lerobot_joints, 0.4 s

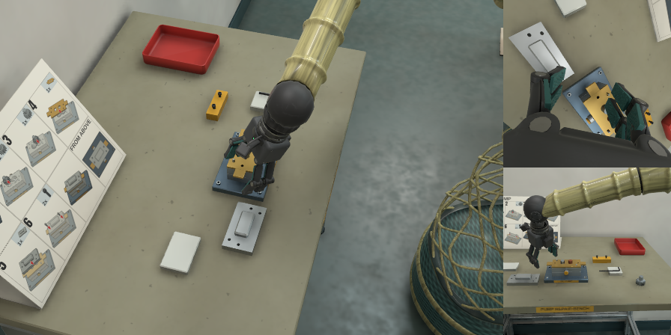R joints 119 0 59 75 104 69 45, 871 167 100, 36 -12 -92, 34 -91 25, 80. Torso joints 504. Camera 931 1039 1132, -6 -65 -76, -100 8 0
{"j1.pos": 119.3, "j2.pos": 0.5, "j3.pos": 59.0, "j4.pos": 75.4, "j5.pos": 104.4, "j6.pos": 69.0, "j7.pos": 45.4, "grip.pos": 71, "t1.pos": 504.5}

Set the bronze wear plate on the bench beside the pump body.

{"j1.pos": 115.2, "j2.pos": 8.3, "j3.pos": 65.7, "j4.pos": 73.8, "j5.pos": 112.1, "j6.pos": 77.0, "j7.pos": 6.2, "grip.pos": 71, "t1.pos": 504.5}
